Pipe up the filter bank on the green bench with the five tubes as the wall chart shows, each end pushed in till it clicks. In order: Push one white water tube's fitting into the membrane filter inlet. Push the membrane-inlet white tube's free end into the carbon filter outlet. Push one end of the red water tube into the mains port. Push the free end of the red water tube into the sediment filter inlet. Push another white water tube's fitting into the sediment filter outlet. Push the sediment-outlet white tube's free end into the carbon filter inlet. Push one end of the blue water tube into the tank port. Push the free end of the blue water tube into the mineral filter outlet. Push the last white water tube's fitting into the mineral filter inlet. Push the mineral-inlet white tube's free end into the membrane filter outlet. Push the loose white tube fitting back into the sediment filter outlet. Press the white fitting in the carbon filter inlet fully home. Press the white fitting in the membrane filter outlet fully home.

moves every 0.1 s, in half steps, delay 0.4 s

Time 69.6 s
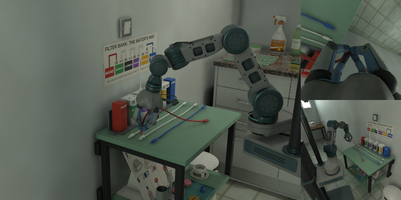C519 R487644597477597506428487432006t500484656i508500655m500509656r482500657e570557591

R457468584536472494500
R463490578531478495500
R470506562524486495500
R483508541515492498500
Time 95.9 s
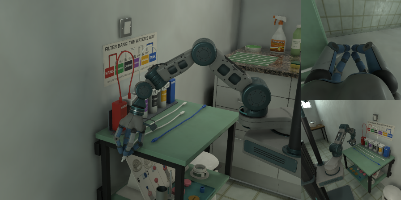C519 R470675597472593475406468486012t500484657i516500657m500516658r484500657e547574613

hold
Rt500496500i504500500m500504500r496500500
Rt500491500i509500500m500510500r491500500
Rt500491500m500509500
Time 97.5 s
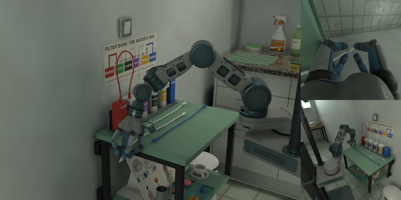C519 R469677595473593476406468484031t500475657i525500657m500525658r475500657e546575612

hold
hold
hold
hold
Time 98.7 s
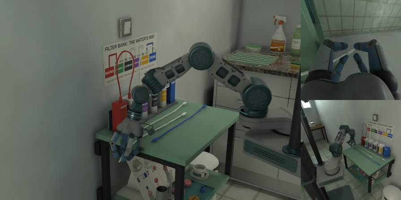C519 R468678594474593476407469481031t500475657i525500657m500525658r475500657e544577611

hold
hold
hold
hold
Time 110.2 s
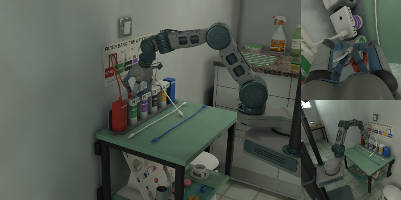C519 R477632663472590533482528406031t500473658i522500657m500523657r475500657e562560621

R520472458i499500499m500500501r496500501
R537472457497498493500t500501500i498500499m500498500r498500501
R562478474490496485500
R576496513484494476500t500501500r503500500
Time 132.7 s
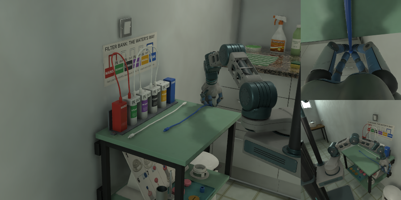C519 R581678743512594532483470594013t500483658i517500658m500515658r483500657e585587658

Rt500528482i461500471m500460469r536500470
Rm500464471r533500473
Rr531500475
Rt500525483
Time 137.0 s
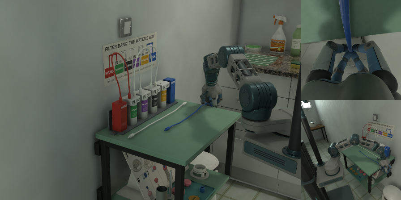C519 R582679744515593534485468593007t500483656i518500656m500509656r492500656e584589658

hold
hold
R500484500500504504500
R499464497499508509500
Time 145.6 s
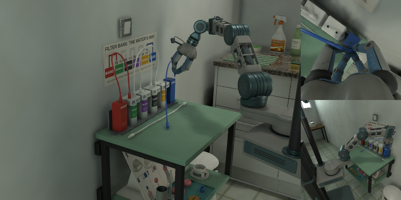C519 R529627736456590499561530573007t500483656i518500656m500509656r491500656e593569681

R501514498
R498512499
R500512500
R500510500t500519489i470500480m500471478r529500478
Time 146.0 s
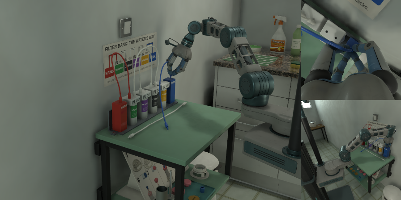C519 R524630736459591498562530573007t500483656i518500656m500509656r491500656e590572685

Rt500521487i466500476m500468474r532500474
Rt500524485i463500473m500465471r535500471
hold
R498508499
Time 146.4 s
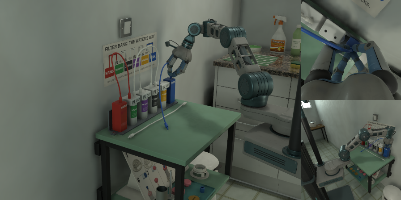C519 R524631736458591498562530573007t500483655i518500656m500509656r492500656e589572683

R498514499
R498520499
R500522500
R498526499499500497500e485512494
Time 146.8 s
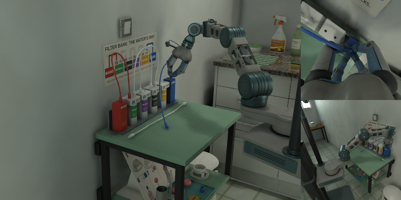C519 R524631736458591498562530573006t500484655i518500656m500509656r492500656e589572683

R497528501499500495500
R497528501498500492500
R498522499498500492500
R497522501498500492500
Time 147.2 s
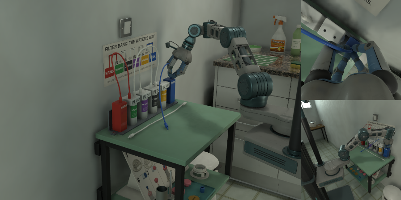C519 R524633736457591499561530573006t500484655i518500656m500509656r492500655e589572682

hold
hold
R498522499496500495500
R497526501497500489500
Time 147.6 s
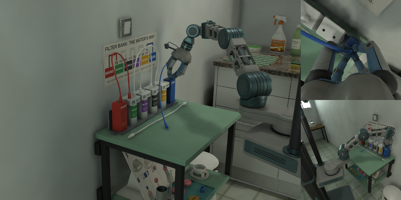C519 R524634736461592500562527573006t500484655i518500656m500509656r492500655e587573681

R496528500497500482500
R497530501498502485500
R497526501
R500512500496500502500
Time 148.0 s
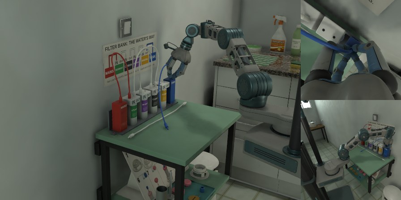C519 R524634736462593499563526573006t500484655i518500656m500509656r492500655e587574682

R502498501496498511500
R502494501
hold
hold
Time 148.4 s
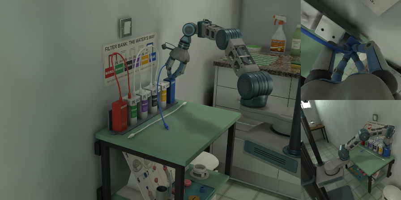C519 R524634736467595500565522573006t500484655i518500656m500509656r492500655e585574683

hold
hold
R500498500
hold
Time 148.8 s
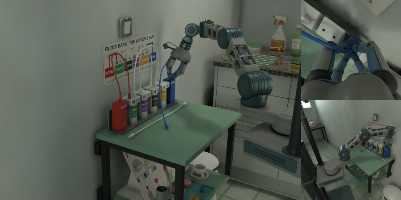C519 R524633736463593498563526573006t500484655i518500656m500509656r492500655e587573684

hold
hold
hold
Rt500520488i467500477m500469475r531500475
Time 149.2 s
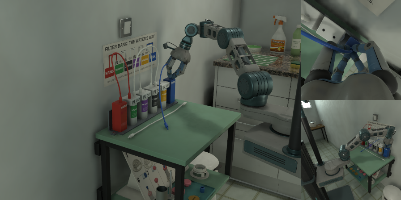C519 R524633736463593498563526573006t500484655i518500656m500509656r492500655e587573684

Rt500509495i481500489m500486489r514500489
Rt500496501i500500499m500508500r492500500
Rt500491502i507500501m500516502r484500502
Rt500491502i508500501
Rt500492502i508500501r489500502
Rt500498501i503500501r495500501
Rm500505501
Rt500502500i499500500
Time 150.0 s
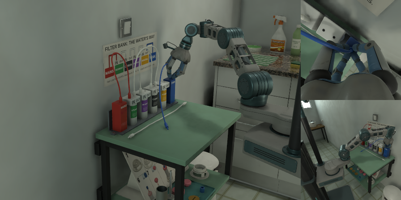C519 R524633736463593498563526573016t500480656i520500656m500515655r486500655e587573684

Ri499500500m500506502
R504496500
R511486502m500506503
R529476506m500505502
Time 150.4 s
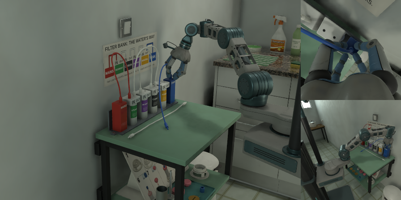C519 R524633736463593498563526573029t500474658i526500658m500522656r476500657e587573684

R551466512m500499500
R564462501503486499500
R562462481509462496500m500497499
R543468458515442495500
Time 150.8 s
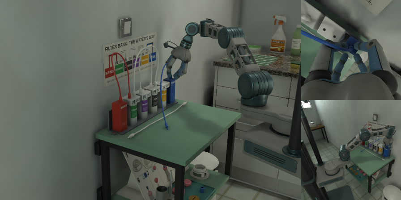C519 R525632736463593498563526573032t500475658i525500657m500526658r475500658e588572684

R520480440515430495500e514472476
R504488430515424495500e506468466
R502490429515422495500e503472467
R501490431514422497500e504478474
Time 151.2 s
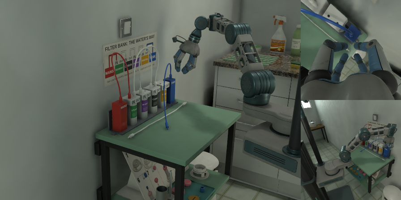C519 R537624736464593497554523581032t500475658i525500657m500526658r475500658e596568685

R501492431513422498500e510480483
R500494433510422499500e512488491
R499496432509422501500e502496497
R492502432508422502500e489500496
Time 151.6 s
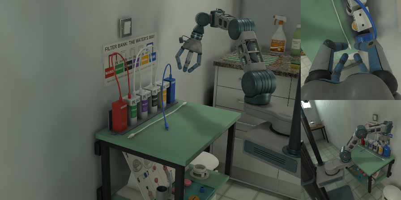C519 R540620722471595492503510599031t500475658i525500657m500525658r475500658e598561679

R483510431505422503500e482502491
R477518433505422503500e476498486
R473524435504422505500e475496480
R464530435501422505500e474502482
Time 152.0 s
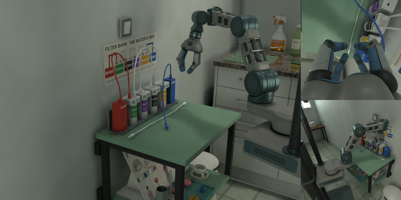C519 R540617707478597486447501585031t500475658i525500657m500525658r475500658e600558675

R459534436500422507500e470506492
R455538438498422511500e464516497
R452540439497424512500
R451540438497424512500
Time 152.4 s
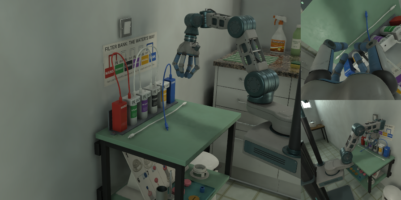C519 R536621693486597479408496540031t500475658i525500657m500525658r475500658e595558672

R451540438496424514500
R452538439494426515500e441528486
R457536444494432515500e439520478
R463530452493444512500e447520476
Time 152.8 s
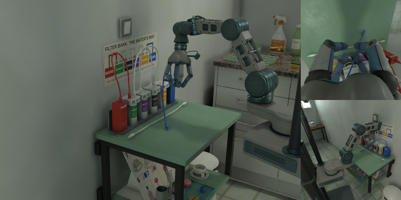C519 R526629679494596472402489482031t500475658i525500657m500525658r475500658e587561671

R474520469495458509500e459520478
R485512482499476506500e474510489
R493504491498490503500e491504495
R498500499499498502500e498500499
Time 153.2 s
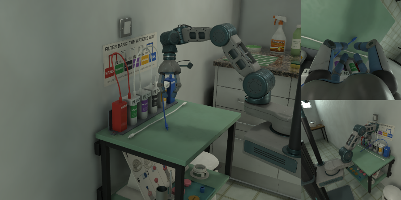C519 R516638665501594467428478434031t500475658i525500657m500525658r475500658e574567668

hold
hold
hold
R500512496501502498500
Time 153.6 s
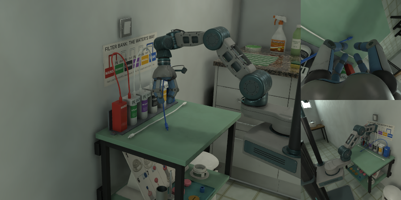C519 R513641660504594465445473421031t500475658i525500657m500525658r475500658e568570665

R501526491504502498500
R504542486505502499500
R503554479505502499500
R504564477508502498500
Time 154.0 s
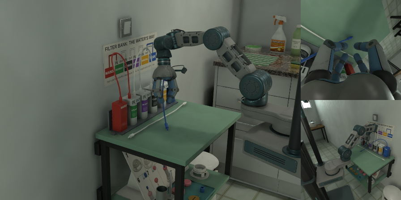C519 R512641660504594465445473421031t500475658i525500657m500525658r475500658e568570665

R503568476508502498500
R505560480
R505550484
R503536490
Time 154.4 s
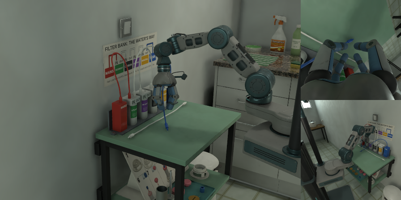C519 R513650657506594467443476421031t500475658i525500657m500525658r475500658e572569665

R501522491502500501500
R500512496
R501504498
hold
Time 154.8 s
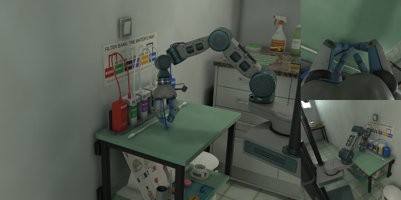C519 R514663653507595470442480421031t500475658i525500657m500525658r475500658e572571662

hold
hold
R500500500t500506500i495500500m500495500r505500500
R500502500
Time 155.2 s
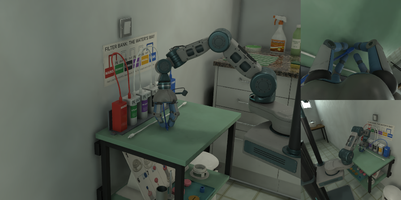C519 R514667652506596471442480421031t500475658i525500657m500525658r475500658e571571662

Rt500506500i495500500m500495500r505500500
R500500500499498502500t500506500i495500500m500494500r505500500
Rt500506500i495500500m500494500r505500500
R500500500500500500500t500506500i495500500m500494500r505500500
Ri495500500m500494500r506500500
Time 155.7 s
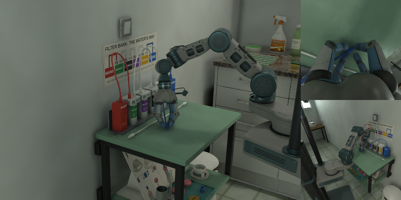C519 R514667652506596471442480421024t500479658i522500658m500522658r478500658e571571662

Rt500501499i495500500m500499499r500500499
Ri494500500r500500499
Rt500513493i485500491m500482490r518500490
Rt500522487i473500481m500468480r532500480
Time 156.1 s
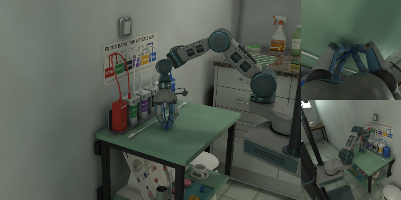C519 R514667652506595471443479420013t500485658i517500658m500517658r483500658e572571662

Rt500522487i472500480m500467479r533500479
hold
Rm500469480r531500480
hold
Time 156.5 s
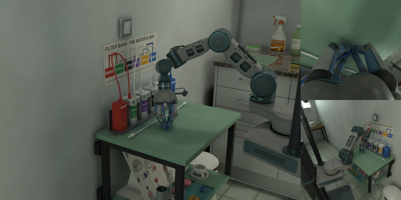C519 R514667652506595471443479420011t500486658i513500658m500517658r483500658e571572662

hold
R502482501502498504500
R502462501505494508500
R504438505509486512500
R505424515513482517500
R510422541518478520500
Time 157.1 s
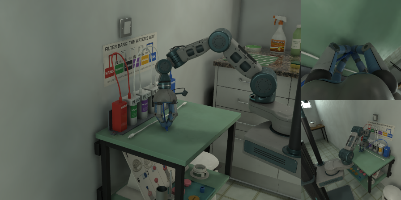C519 R514667651506595471443479421008t500487657i512500657m500515657r484500657e571572662

R518426564522474522500
R520438580523472523500
R521446589523472523500t500523486i470500478m500465476r535500476
R524450593524472522500t500526483i467500474m500462472r538500472
